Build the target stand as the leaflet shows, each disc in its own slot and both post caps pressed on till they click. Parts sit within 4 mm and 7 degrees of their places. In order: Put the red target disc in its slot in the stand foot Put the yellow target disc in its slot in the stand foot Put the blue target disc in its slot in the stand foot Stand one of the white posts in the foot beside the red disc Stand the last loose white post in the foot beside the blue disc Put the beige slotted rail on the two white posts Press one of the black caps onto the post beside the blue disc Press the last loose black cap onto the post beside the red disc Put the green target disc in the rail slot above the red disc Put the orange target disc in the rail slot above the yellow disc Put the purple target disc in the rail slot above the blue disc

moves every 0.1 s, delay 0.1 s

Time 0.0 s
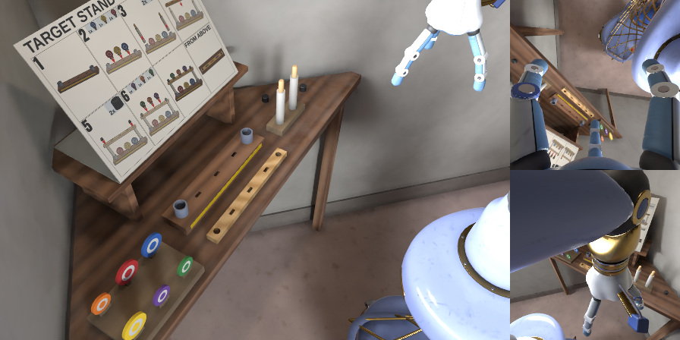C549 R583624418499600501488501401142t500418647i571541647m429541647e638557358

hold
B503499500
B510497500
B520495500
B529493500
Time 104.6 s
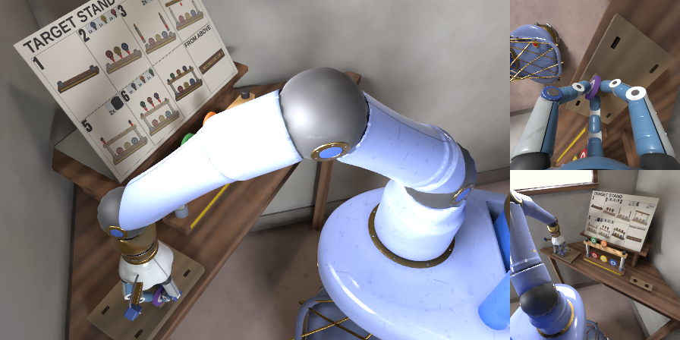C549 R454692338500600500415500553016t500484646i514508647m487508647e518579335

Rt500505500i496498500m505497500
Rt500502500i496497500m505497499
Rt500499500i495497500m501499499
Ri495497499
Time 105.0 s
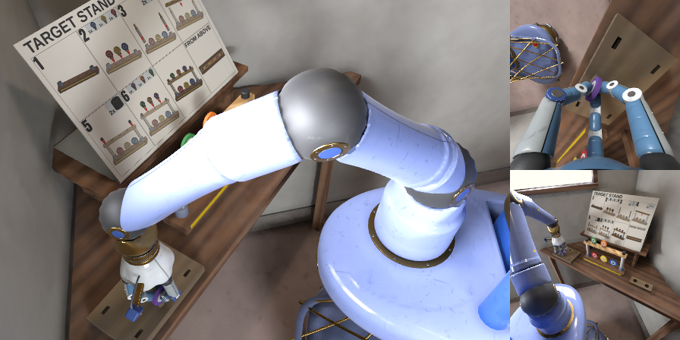C549 R454692338500600500415500553009t500487647i511507647m491506647e518580335

Ri495496499
Ri495496499m499500500
Rt500513494i487492492m513492492
Rt500524486i476485479m526485480
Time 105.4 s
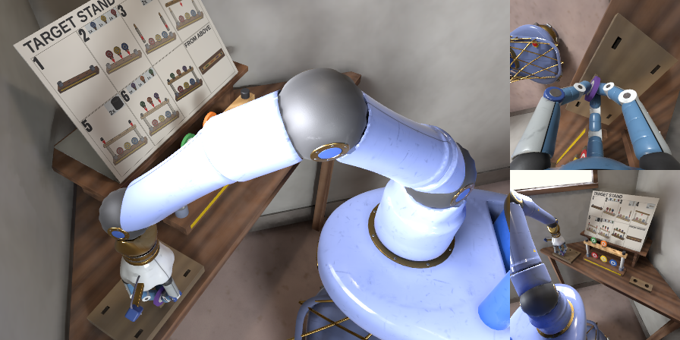C549 R454692338500600500415500553006t500485647i506504647m491506647e518580335

R500499500t500531479i469481467m534480468
R500492500i470481469m532481470e504498498
R500483500i469481468e508494499
R500475502t500528481i469481469e510489502
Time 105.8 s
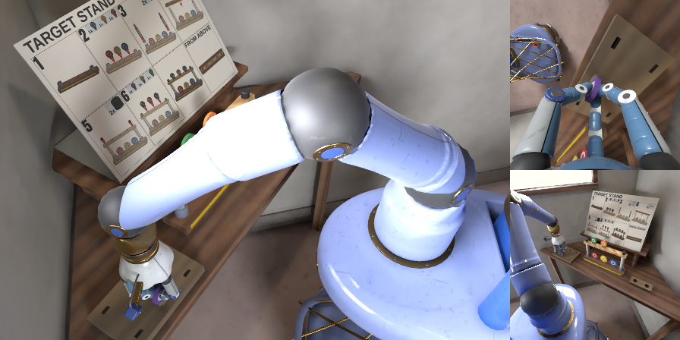C549 R454690338500600500415500553000t500488646i504504645m495504645e519579335

R502469506e512486506
R505464517e516482512
R510463529e518480517
R512465539e518480520
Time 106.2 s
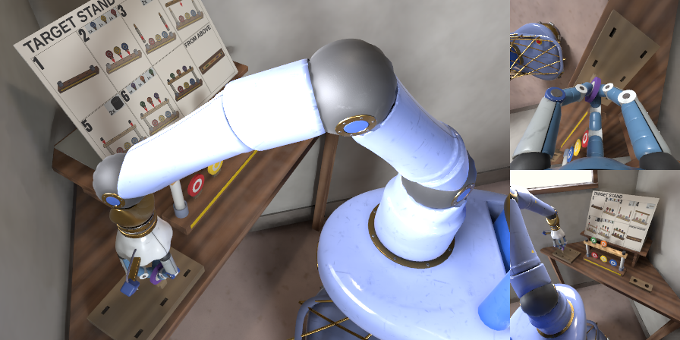C549 R455676344499600500415500553000t500488646i504504645m495504645e525573338

R513470543e516483521
R514473545e515486521
R515475546e514488520
R515475547500501499500e513489519
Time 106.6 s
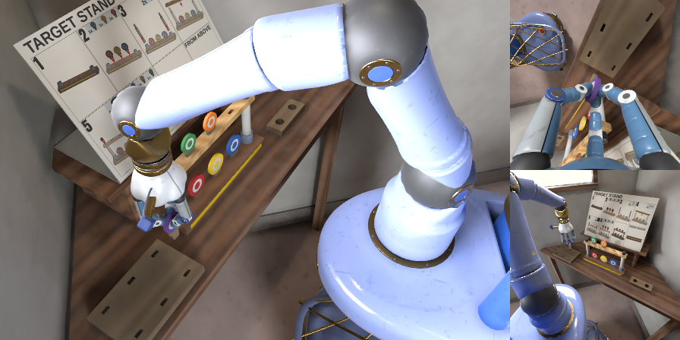C549 R461662363499600500415500553000t500488646i504504645m495504645e532565347

R515476547e512491518
R515476546e511492517
R515476545e510494516
R514476546500500500500e508496514
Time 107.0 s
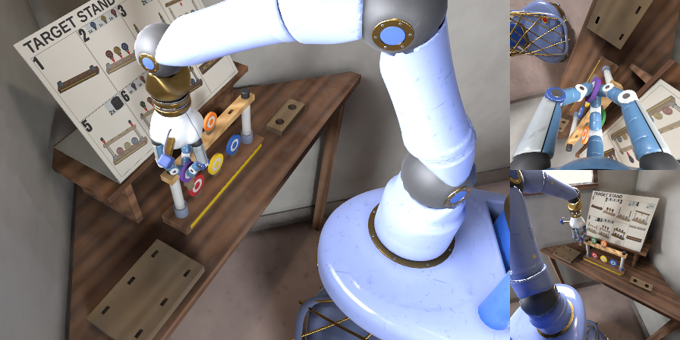C549 R467653381500600499416500554000t500488646i504504645m495504645e538560356

R514476546
R515476546
R515476547
R514477546
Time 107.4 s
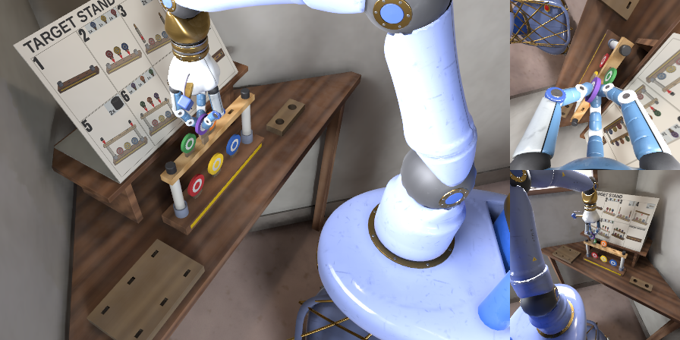C549 R474641404499600499416500553000t500488646i504504645m495504645e541559363

R514477546
R515483548
R515494547
R512516539
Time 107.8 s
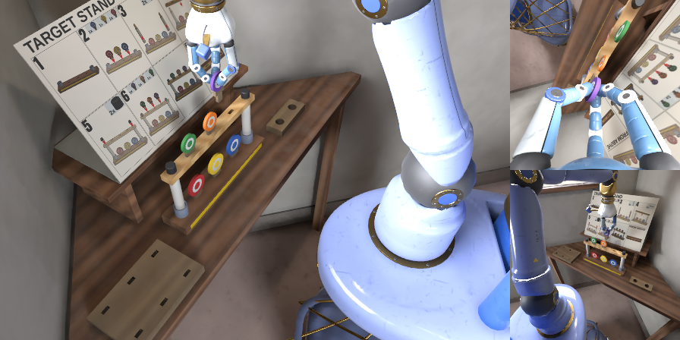C549 R480632426500600499415500553000t500488646i504504645m495504645e539560369

R509534527
R505536514
R502529505
R500518500
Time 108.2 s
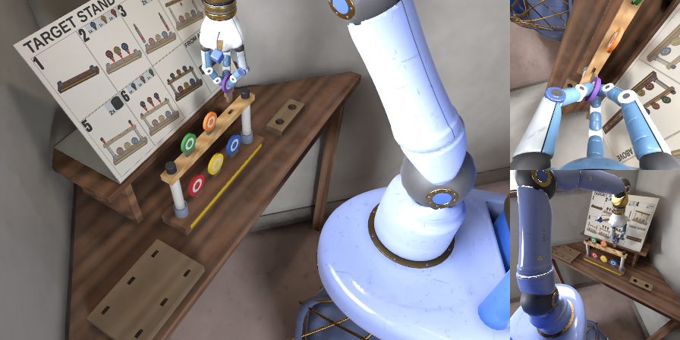C549 R483645436500600499416501553000t500488646i504504645m495504645e534563375

R499508499
hold
hold
hold
R500501500
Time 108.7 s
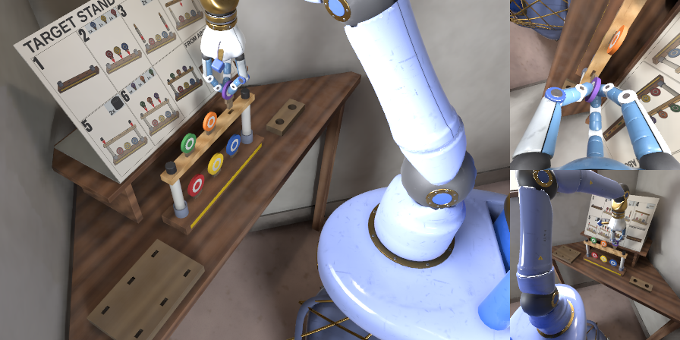C549 R483648436500600500416500553000t500488646i504504645m495504645e532564375

R501503500
R501504500
R500505500
R500505500
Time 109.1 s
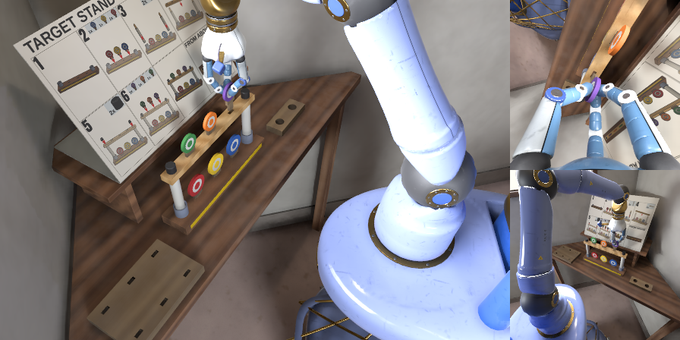C549 R484650436500600499416500553000t500488646i504504645m495504645e532564375

R500505500
R500505500
R500505500
R500505500
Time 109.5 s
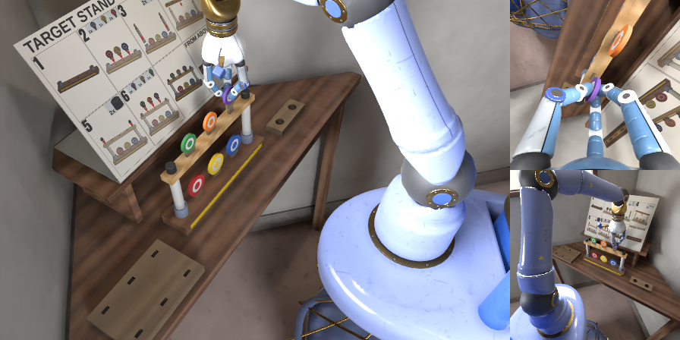C549 R483652436500600500415500553000t500488646i504504645m495504645e532564376

R500504500
R500504500
R500505500e496502498
R500505500
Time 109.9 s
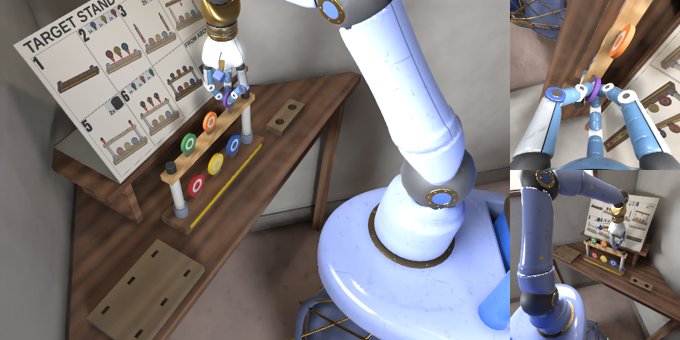C549 R483655436500600500416500553000t500488646i504504645m495504645e531565376

R500505499
R501504500
hold
hold
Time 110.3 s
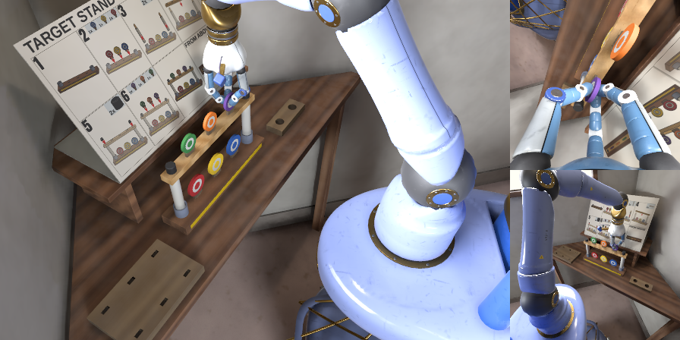C549 R483656436500600500416500553000t500488646i504504645m495504645e530565375

hold
Rt500522487i475485478m524485479
Rt500508496i491494494m509494494
Rt500499500i501500500m499500500
Rt500499500i501500500m499501500
Rt500499500i501501500m499501500
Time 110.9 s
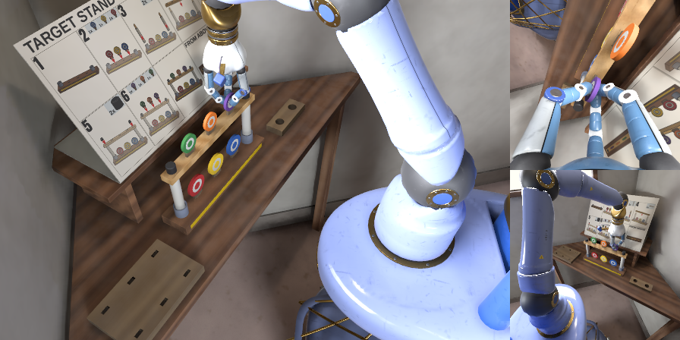C549 R483656436500600500416500553004t500486646i506505646m493505645e530565375

R500500500t500499499i501501499m499501499
Rt500495500i506503500m494503500
Rt500487500i513507500m488506501
Rt500482501i518509501m483508502
Rt500481500i519510500m482509501
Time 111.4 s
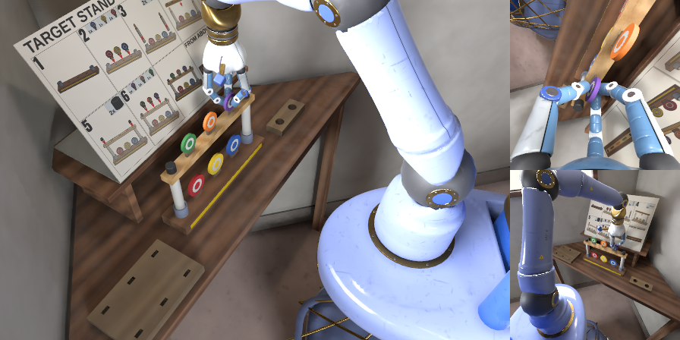C549 R483656436500600500416500553016t500480646i511508646m488508645e530565375

Rt500487500i516508501m485508501
Rt500494500i510505500
Rt500499500
hold
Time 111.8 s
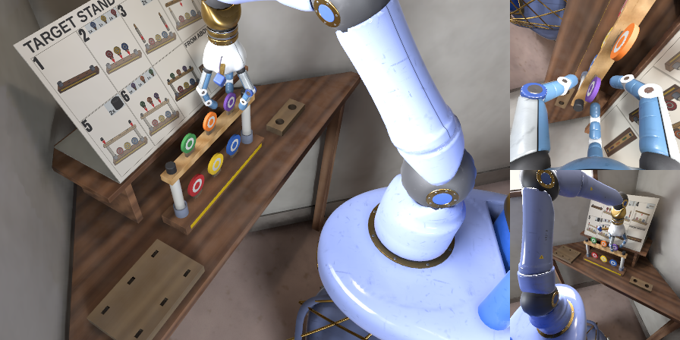C549 R483656436500600500416500553056t500462647i530518647m470518647e530565375

hold
Rm499500500
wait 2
R500497500
R500486500
R502474499
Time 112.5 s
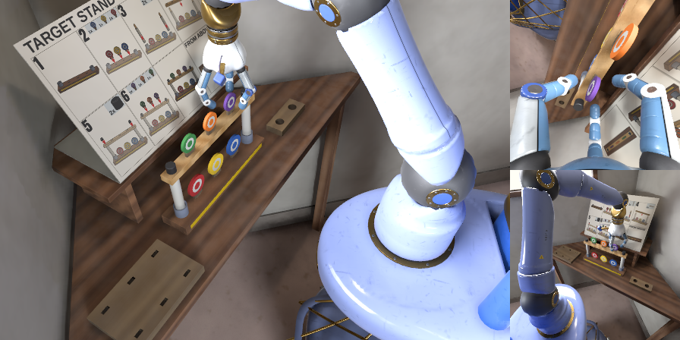C549 R483655436500600500416500554059t500462647i532519646m468518647e530565375

R511465493
R521463485
R532472476
R539484471
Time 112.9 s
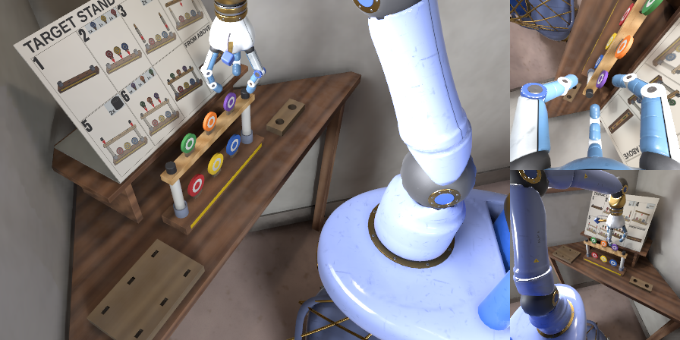C549 R490640431499600500416499553059t500462647i532519646m468518647e539560372

R534492474
R525495482
R514498490
hold
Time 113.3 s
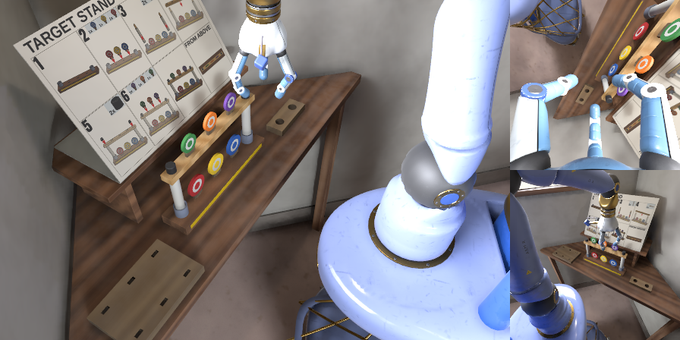C549 R503637422499600500416499554059t500462647i532519646m468518647e561553370

hold
hold
hold
hold
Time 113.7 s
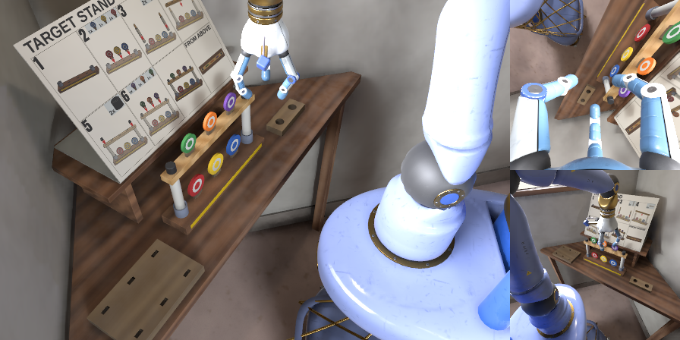C549 R504637422500600500416500554059t500462647i532519646m468518647e563553370

hold
hold
hold
hold
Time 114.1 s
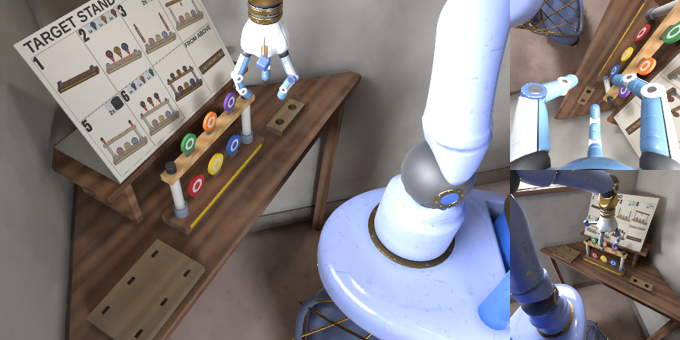C549 R504637422500600500416500554059t500462647i532519646m468518647e563553370

hold
hold
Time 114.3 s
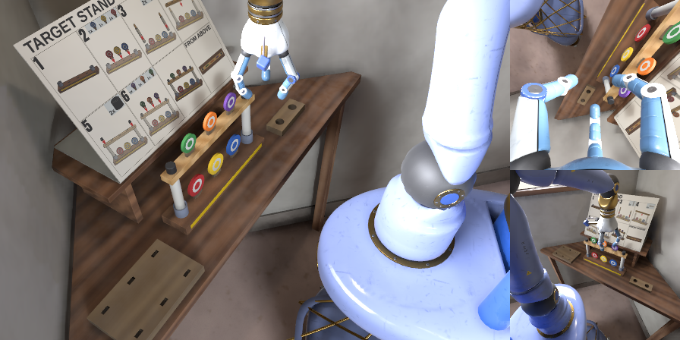C549 R504637422500600500416500554059t500462647i532519646m468518647e563553370

hold
hold
hold
hold
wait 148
done
